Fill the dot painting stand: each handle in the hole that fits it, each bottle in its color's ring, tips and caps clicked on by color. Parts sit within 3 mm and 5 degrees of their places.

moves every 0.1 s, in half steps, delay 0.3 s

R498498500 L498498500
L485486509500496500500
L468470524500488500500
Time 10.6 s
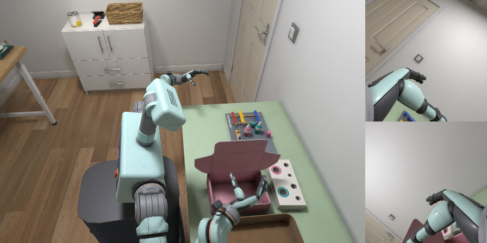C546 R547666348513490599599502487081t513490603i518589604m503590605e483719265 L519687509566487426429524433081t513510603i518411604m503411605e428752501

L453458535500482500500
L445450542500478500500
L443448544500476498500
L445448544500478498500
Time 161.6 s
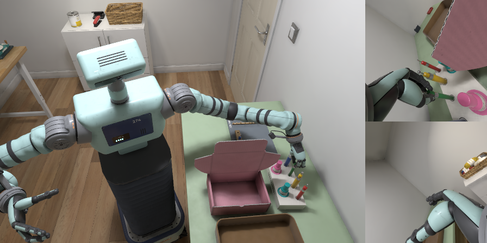C546 R419636308599490511511502401081t513490603i518589604m503590605e317673359 L617719395519598506470500595005t513469604i519452605m504452605e555703461

L504500504
L504494502
L502490502
Lt501483493i499509496m501509495
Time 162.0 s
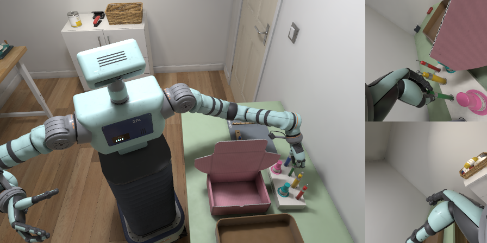C546 R419636308599490511511502401081t513490603i518589604m503590605e317673359 L617719395519598506470500595005t513469604i519452605m504452605e555702461

L498492502500500500500t500486495i499508497m501508496
hold
L498496502
Li499507497
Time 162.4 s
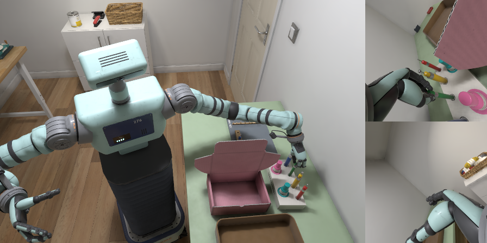C546 R420636308599490511511502401081t513490603i518589604m503590605e317673359 L618718396519598506470500595005t514470604i520451605m505452605e555702462

Lt500488496i499505498m499506497
L500500502t500496499i500502499m500502499
L500502502t500501500i500499500m500499500
Li500499500
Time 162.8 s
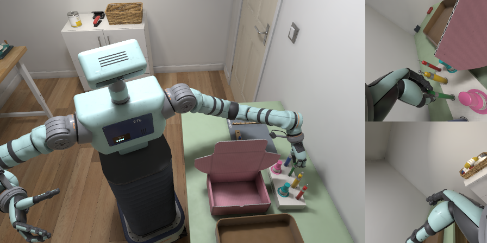C546 R420636308599490511511502401081t513490603i518589604m503590605e317673359 L618718396519598506470500595006t513470605i520452605m506452605e555701462

L498492502t500502500i499498500m500498500
L496468504t500502500i499497500m500498500
L491448509t500506499i500494500m500493499
L471456536t500510499i500489500m500489499e493488536
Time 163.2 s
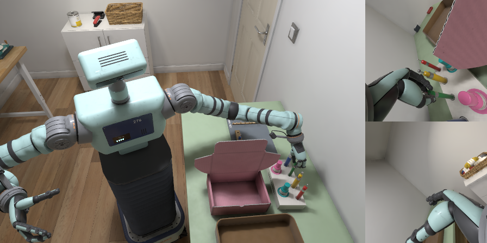C546 R420636308599490511511502401081t513490603i518589604m503590605e317673359 L618718396519598506470500595009t513472605i520450605m506450606e555702462

L449474563500500498500t500514500i500485501m500485500e470506560
L440498578t499512500i500489500e451520571
L436520584502500498500e437530570
L436532584e425534567
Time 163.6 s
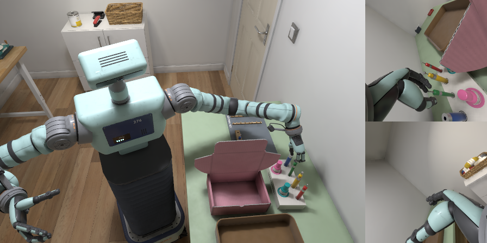C546 R420636308599490511511502401081t513490603i518589604m503590605e317673359 L613710401519598506470500595024t513479604i520442605m506442605e556698466

L438534582502500500500t500501500i500499500e419532560
L440534582502500498500e412530556
L440536586e406528549
L446534586e407522541
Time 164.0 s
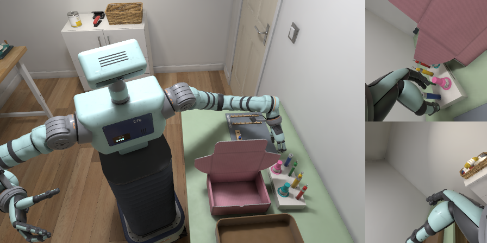C546 R420636308599490511511502401081t513490603i518589604m503590605e317673359 L600715418522597507470500595042t513488604i520434605m506433606e542705481

L452534587500500500500e407518533
L456532581502500498500e410514526
L457530571e417512516
L448526552
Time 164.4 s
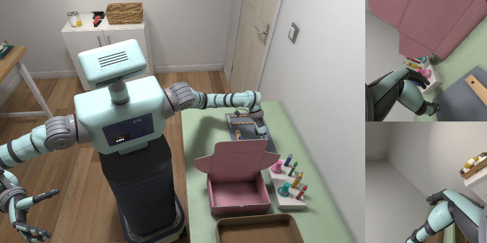C546 R420636308599490511511502401081t513490603i518589604m503590605e317673359 L586724439523597507470501595043t513488604i520433605m506433606e516712493

L443522536500500500500
L454520531
L468518532
L482510521
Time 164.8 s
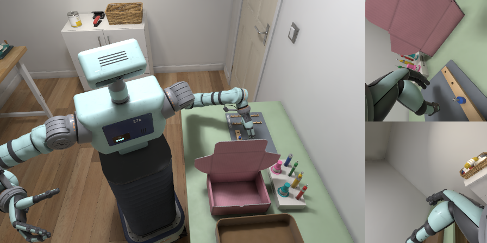C546 R420636308599490511511502401081t513490603i518589604m503590605e317673359 L575730451525597507470500595043t513488604i520433605m506433606e498715495

hold
L502500500
L502500500
L500500500t500497500i500503500m500503500
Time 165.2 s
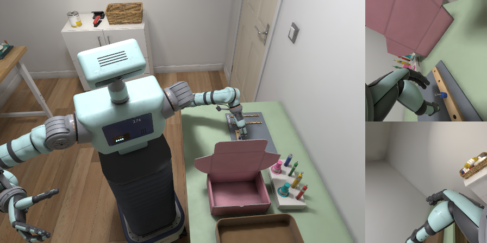C546 R419636308599490511511502401081t513490603i518589604m503590605e317673359 L570732455525597507470501595043t513488604i520433605m506433606e491715495

L500514500t500495500i500505500m500505500
L502528500t500495500m500505500e492522477
L502532498t500495500i500505500m500506500
L502532498t500496500i500505500m500506500
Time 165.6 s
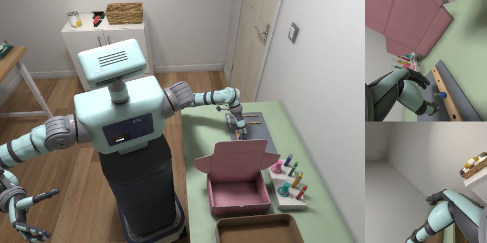C546 R420636308599490511511502401081t513490603i518589604m503590605e317673359 L570734455524597508470500595039t513487605i520435605m506435606e490715495

L500528500t500496500m500506500
L500520502t500496500i500505500m500506500
L500512500t500496500i500505500m500506500
L500508500t500495500m500506500
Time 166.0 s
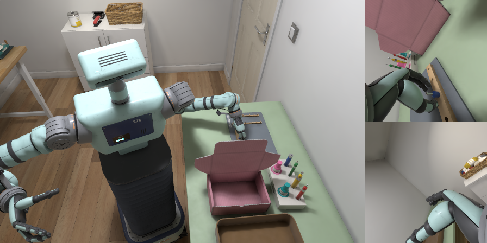C546 R420636308599490511511502401081t513490603i518589604m503590605e317673359 L571742455524597507470500595027t513482605i520441605m506442606e488720490

Lt500495500i500505500m500506500
Lt500495500i500505500m500506500
Lt500495500i500505500m500506500
Lt500495500i500505500
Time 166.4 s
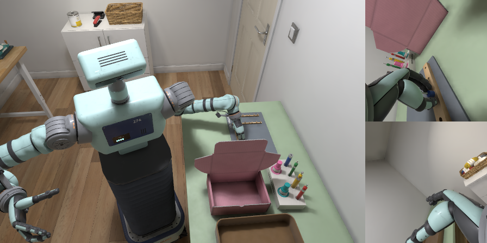C546 R419636308599490511511502401081t513490603i518589604m503590605e317673359 L571744455524597507470500595018t513477605i520445605m506448606e488720489

Lt499500500i500505500m500501499
Li500505500
L500494502t500497499i500502499m499504498
L500488502t501490498i499502499m499506498
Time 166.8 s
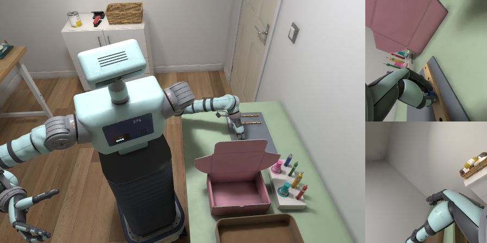C546 R419636308599490511511502401081t513490603i518589604m503590605e317673359 L571744455524597507470500595009t513474605i520451606m506452607e488720489

L502478502t501485496i499503498m499508497
L502472502i499504498e509492511
L500474500t501488496i499505498
L500476500
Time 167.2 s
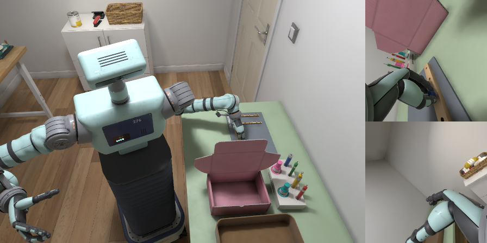C546 R420636308599490511511502401081t513490603i518589604m503590605e317673359 L571742455524597508470500595008t513473605i520452605m505453606e488720489

Lt500488496i499506498
L500494500
hold
hold
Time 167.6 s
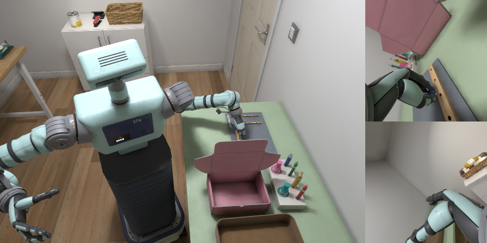C546 R420636308599490511511502401081t513490603i518589604m503590605e317673359 L571737455524597508470500595007t514472605i520452605m505453606e490718492

hold
hold
L502498500
L504498500
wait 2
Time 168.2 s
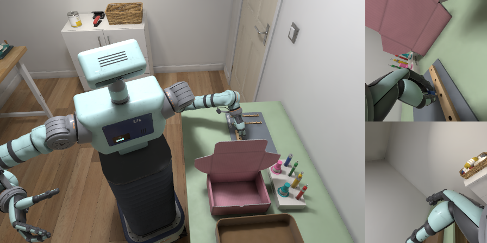C546 R420636308599490511511502401081t513490603i518589604m503590605e317673359 L571737455524597508470500595006t513472605i520452605m505453606e490717492

hold
L521492489500496500500
L546484477502492500500
L561474464502488502500e575500493
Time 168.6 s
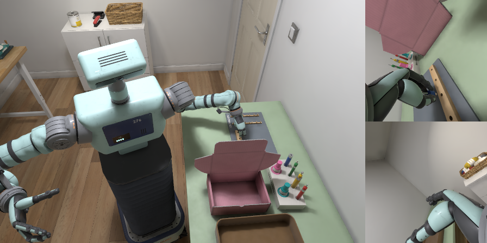C546 R420636308599490511511502401081t513490603i518589604m503590605e317673359 L571737455524597508470500595006t513472605i520452605m505453606e490717492

L566464449500482502500t500487496i498507498e587498486
L561458438500480502500t500485495i498507497m500508496e591492485
L555454432502478502500i498508497e594488481
L553450432502476500500e594482475
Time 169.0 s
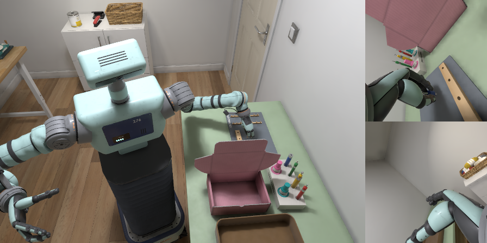C546 R420636308599490511511502401081t513490603i518589604m503590605e317673359 L583732447522597510461499592006t513472605i520452605m505453606e506717491

L555450434500478500500e594474469
L557450434500478502500e593468463
L557452436500478502500e589464456
L556458440500478500500e580466454
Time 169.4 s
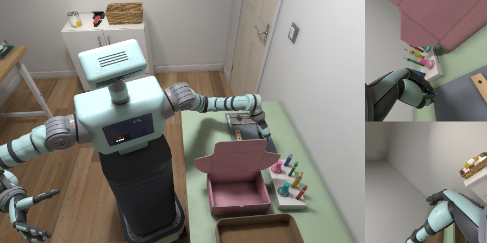C546 R420636308599490511511502401081t513490603i518589604m503590605e317673359 L594723434519597515448497585006t513472605i520453605m506453606e522714488

L556464444500480500500e570468449
L554474448500484500500
L547486453500486500500
L539500463500488500500
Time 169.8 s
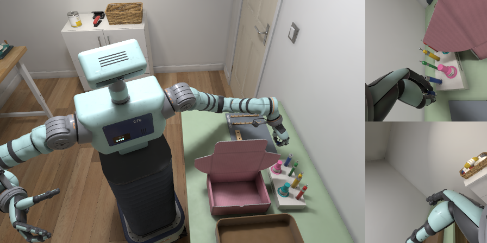C546 R420636308599490511511502401081t513490603i518589604m503590605e317673359 L607714420514597518434495575006t513472605i520453605m506453606e542706479

L528508472500492500500
L515506485
L502502496
hold
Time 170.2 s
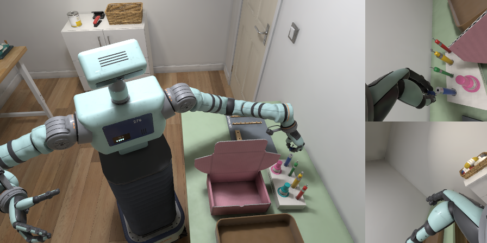C546 R420636308599490511511502401081t513490603i518589604m503590605e317673359 L617713411510597520427494568006t513472605i520453605m506453606e553701469

hold
hold
hold
hold
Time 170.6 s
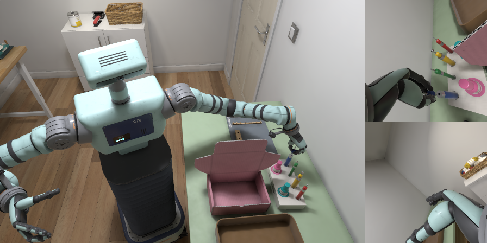C546 R420636308599490511511502401081t513490603i518589604m503590605e317673359 L618714409511597520426494567006t513472605i520453605m506453606e554701466

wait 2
L496504502498500498500
L496508500496500498500
L498508500
L498506502
L498506502
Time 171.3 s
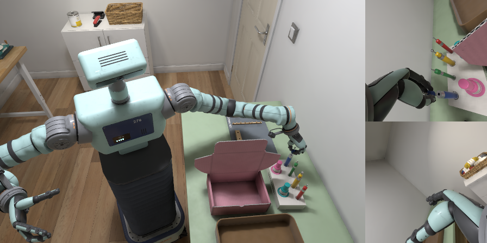C546 R420636308599490511511502401081t513490603i518589604m503590605e317673359 L618714409511597520426495567006t513472605i520453605m506453606e553702466

L498504500
L498502502
hold
L500500502
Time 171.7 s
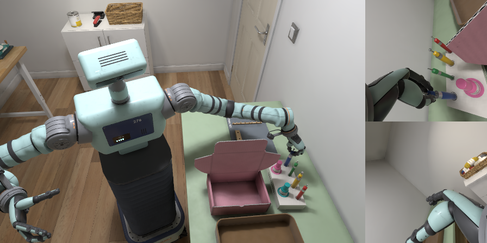C546 R420636308599490511511502401081t513490603i518589604m503590605e317673359 L618717409512598519426496567006t513472605i520453605m506453606e552703467

hold
Lt501482493i498508497m499509496
L500506502500500502500t501478491i498510496m499510495
L500512500502500504500m499511495
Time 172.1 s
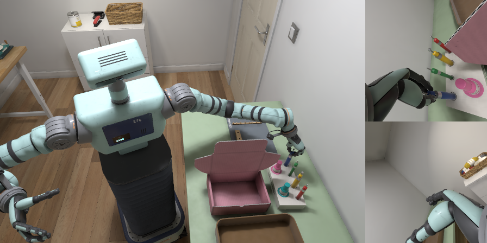C546 R420636308599490511511502401081t513490603i518589604m503590605e317673359 L618717409512598519426496567006t513472605i520453605m506453606e552703467

L500516500
L500516502
L500520504
L500522504
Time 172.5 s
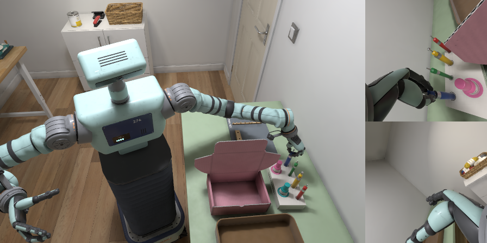C546 R420636308599490511511502401081t513490603i518589604m503590605e317673359 L618718409511598519426495567006t513471604i520453605m506453606e552703466

hold
Lt504478491m498513493
L502508502
L502500502
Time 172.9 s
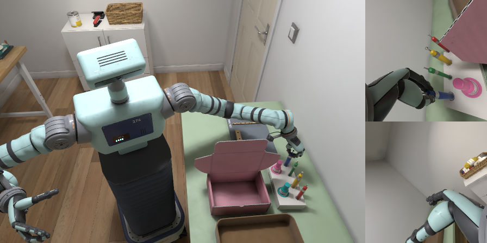C546 R419636308599490511511502401081t513490603i518589604m503590605e317673359 L618719409511598519426495567006t511472604i520454605m507453606e552704466

L500496504e500502496
L500490504
hold
Lt502480493i498507497m496511495
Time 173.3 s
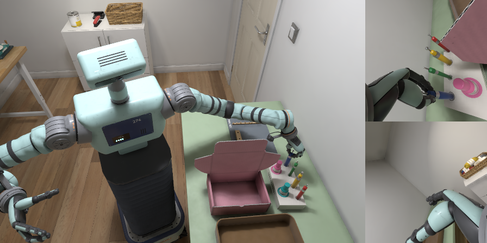C546 R419636308599490511511502401081t513490603i518589604m503590605e317673359 L618719409510598519426494567006t512472605i520454605m508453606e552704466

Lt501483495i499506498m496510496
hold
Lt501484494
Li498507497
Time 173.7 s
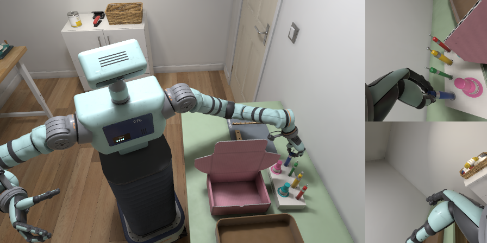C546 R420636308599490511511502401081t513490603i518589604m503590605e317673359 L618718409510598519426494567006t513472605i520453605m507453606e552704466

Lt501487495m500508496
L498498500t500494498i499503499m500503498
L498500502t500500501i500499500m500499500
Lt500501500
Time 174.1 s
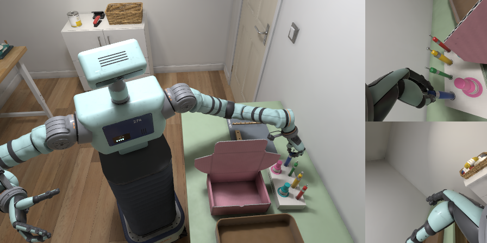C546 R420636308599490511511502401081t513490603i518589604m503590605e317673359 L618718409510598519426494567006t513471605i521453605m505453606e552704466

L498496502t500501500i500498500m500498500
L498476502t500502500i500497500m500498500
L498454502t500504500i500495500m500495500
L493438508t500508499i500490500m500489499
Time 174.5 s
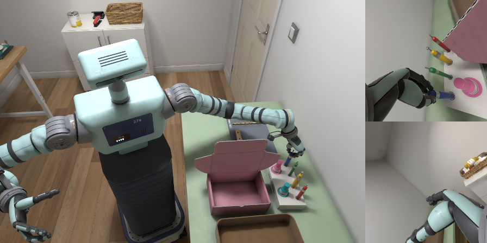C546 R420636308599490511511502401081t513490603i518589604m503590605e317673359 L618719409510598519426494567009t513473605i521452605m505452606e552704466

L489426517t500512499i500486500m500485499
L480424533i500488500m500487499
L469430546e499470536
L462436557e491476543
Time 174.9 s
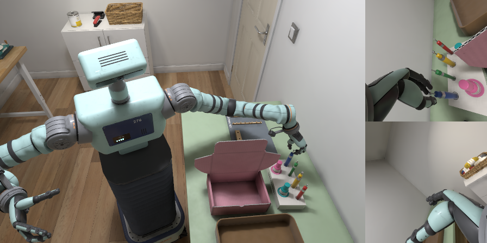C546 R420636308599490511511502401081t513490603i518589604m503590605e317673359 L617708410510598519426494567022t512479605i521444605m505445606e555697468

L457442563e484474551
L462452555e485476545
L471464544e488480533
L484480525i499500500
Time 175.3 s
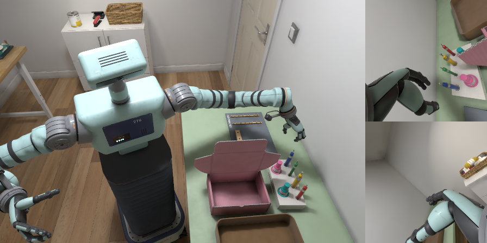C546 R420636308599490511511502401081t513490603i518589604m503590605e317673359 L610694421511598519426495568040t512487604i521435605m505434605e553691478

L493492510
hold
hold
L500496502
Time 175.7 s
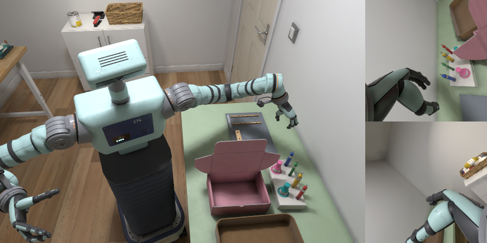C546 R420636308599490511511502401081t513490603i518589604m503590605e317673359 L605688428510598519426495568040t512487604i520434605m505434605e551689482

hold
hold
hold
hold
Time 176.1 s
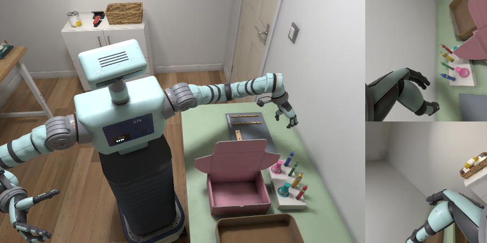C546 R420636308599490511511502401081t513490603i518589604m503590605e317673359 L605688428510598519426494567040t512487604i520434605m505434605e552689482

hold
hold
hold
hold
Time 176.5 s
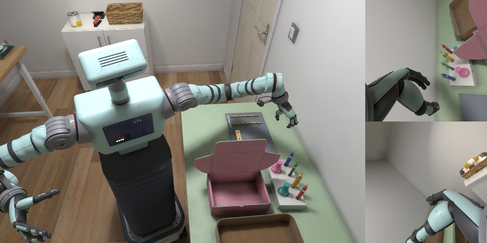C546 R420636308599490511511502401081t513490603i518589604m503590605e317673359 L605688428510598519426494567040t512487604i520434605m505434605e552689482

hold
hold
hold
hold
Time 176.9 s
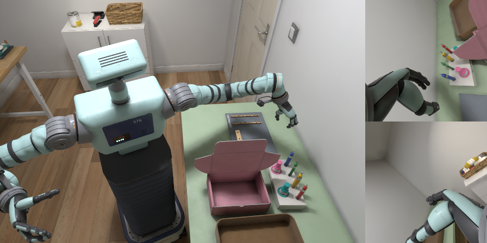C546 R420636308599490511511502401081t513490603i518589604m503590605e317673359 L605688428510598519426494567040t512487604i520434605m505434605e552689482

done
